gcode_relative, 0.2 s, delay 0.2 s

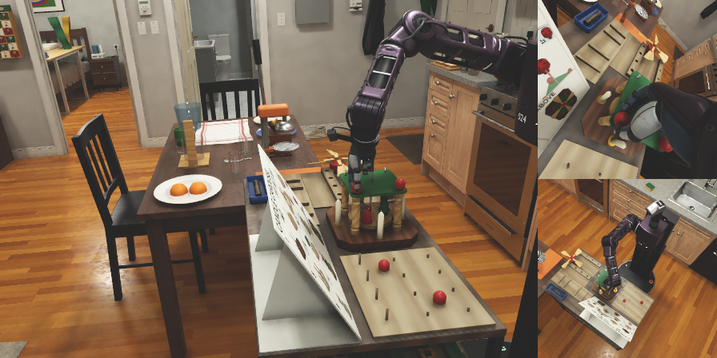R 523 -32 164, 4 25 -97, -14 -96 -25, 27, tips 14 19 105, 20 59 105, 5 58 105, -9 36 47, -18 35 43. Base. Camera 792 913 617, -5 -91 -40, -100 8 -5

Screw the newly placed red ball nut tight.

G91 G1 X0.0 Y0.0 Z0.0 A0.0 B0.1 C23.6 S34.4
M100 (thumb) -0.2 1.7 0.0
M100 (middle) 0.0 -1.3 -0.1
M100 (little) -0.2 -0.9 3.0
